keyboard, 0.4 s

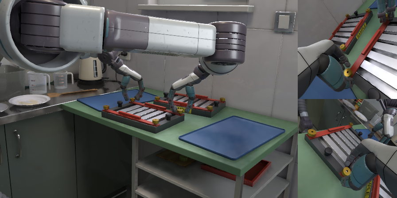R 152 418 1347, -1 100 1, -95 -1 30, 36, tips 21 30 153, 29 86 155, 6 86 155. L -73 418 1523, 0 100 0, -92 0 -39, 35, tips 21 -30 153, 30 -86 155, 5 -86 154. Base. Camera 477, 1 27 96, 100 -2 0

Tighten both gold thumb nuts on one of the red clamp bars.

R> a1 w1 q40 L> q39
